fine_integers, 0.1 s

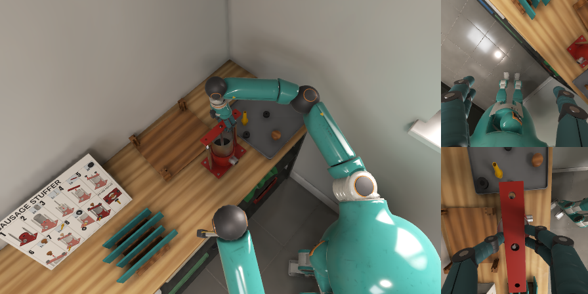R 499 -506 1085, -7 -5 -100, -75 66 2, 28, tips 0 -23 145, 12 22 146, -12 22 146. L 439 -30 1227, 0 0 -100, 0 -100 0, 126, tips 0 75 145, 12 -74 147, -12 -74 147. Base. Camera 413 115 2076, 8 -46 -88, -100 -7 -6
49922,-50631,108462,12714,-27863,239,2781,0,-2296,14469,1152,2191,14643,-1151,2199,14576,43881,-3013,122669,31402,34,-10,12610,0,7514,14544,1152,-7405,14655,-1151,-7405,14655,0,0,0

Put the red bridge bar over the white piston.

49838,-50569,108375,12716,-27893,225,1256,0,239,13358,1152,109,13936,-1151,187,13849,43871,-2999,122658,31400,34,-12,12610,0,7514,14544,1152,-7405,14655,-1151,-7406,14655,10,12,-3
